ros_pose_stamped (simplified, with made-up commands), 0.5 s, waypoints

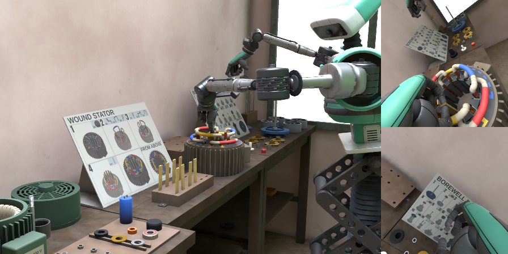R 501 -473 1064, -12 3 -99, 96 -26 -12, 12, tips 18 28 107, 17 67 107, 7 43 74, -10 40 65, -22 39 59. L 544 6 912, 2 -13 -99, -10 99 -13, 0, tips 18 -37 106, 19 -52 108, 6 -44 64, -10 -42 57, -22 -41 52. Base. Camera 260 1711 1250, 21 -96 -18, -98 -21 1
right_pose: {position: {x: 0.5013, y: -0.4730, z: 1.0643}, orientation: {x: -0.794, y: -0.605, z: 0.039, w: 0.049}}
right_gripper: {position: 0.0119}
right_thumb: {thumb_x: 0.0176, thumb_y: 0.0281, thumb_z: 0.1066}
right_index: {index_x: 0.0173, index_y: 0.0667, index_z: 0.1073}
right_middle: {middle_x: 0.0066, middle_y: 0.0431, middle_z: 0.0737}
right_ring: {ring_x: -0.0096, ring_y: 0.0402, ring_z: 0.0655}
right_little: {little_x: -0.0215, little_y: 0.0392, little_z: 0.0592}
left_pose: {position: {x: 0.5435, y: 0.0059, z: 0.9118}, orientation: {x: -0.049, y: 0.997, z: -0.067, w: 0.008}}
left_gripper: {position: 0.0000}
left_thumb: {thumb_x: 0.0184, thumb_y: -0.0371, thumb_z: 0.1065}
left_index: {index_x: 0.0194, index_y: -0.0522, index_z: 0.1080}
left_middle: {middle_x: 0.0062, middle_y: -0.0443, middle_z: 0.0643}
left_ring: {ring_x: -0.0103, ring_y: -0.0424, ring_z: 0.0572}
left_little: {little_x: -0.0216, little_y: -0.0410, little_z: 0.0520}
base: {forward: 0.0000, left: 0.0000, turn_left: 0.000}

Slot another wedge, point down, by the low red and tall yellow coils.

right_pose: {position: {x: 0.5011, y: -0.4733, z: 1.0644}, orientation: {x: -0.794, y: -0.605, z: 0.038, w: 0.049}}
right_gripper: {position: 0.0121}
right_thumb: {thumb_x: 0.0171, thumb_y: 0.0277, thumb_z: 0.1067}
right_index: {index_x: 0.0172, index_y: 0.0666, index_z: 0.1073}
right_middle: {middle_x: 0.0066, middle_y: 0.0432, middle_z: 0.0736}
right_ring: {ring_x: -0.0096, ring_y: 0.0402, ring_z: 0.0653}
right_little: {little_x: -0.0213, little_y: 0.0392, little_z: 0.0589}
left_pose: {position: {x: 0.5435, y: 0.0059, z: 0.9092}, orientation: {x: -0.049, y: 0.997, z: -0.066, w: 0.009}}
left_gripper: {position: 0.0007}
left_thumb: {thumb_x: 0.0181, thumb_y: -0.0336, thumb_z: 0.1065}
left_index: {index_x: 0.0192, index_y: -0.0556, index_z: 0.1082}
left_middle: {middle_x: 0.0062, middle_y: -0.0444, middle_z: 0.0644}
left_ring: {ring_x: -0.0105, ring_y: -0.0427, ring_z: 0.0571}
left_little: {little_x: -0.0210, little_y: -0.0406, little_z: 0.0527}
